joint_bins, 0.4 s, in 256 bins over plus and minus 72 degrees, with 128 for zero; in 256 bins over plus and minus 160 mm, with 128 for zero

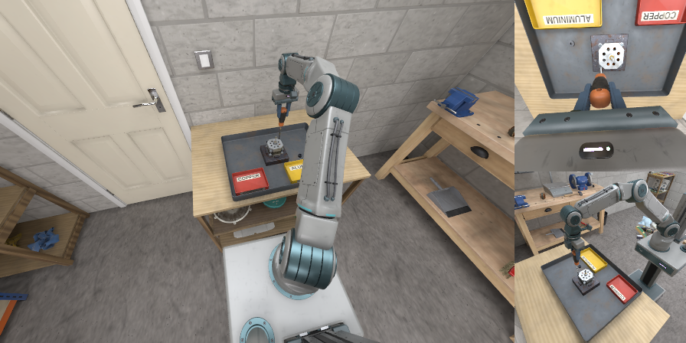R joints 27 48 29 60 -22 76 -6, 689 -141 260, 0 0 -100, -10 100 0, 31. Torso joints 552. Base. Camera -4 134 756, 60 -13 -79, -21 -98 0

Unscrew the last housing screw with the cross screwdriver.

135 131 143 128 116 131 44 0 128 128 128 128
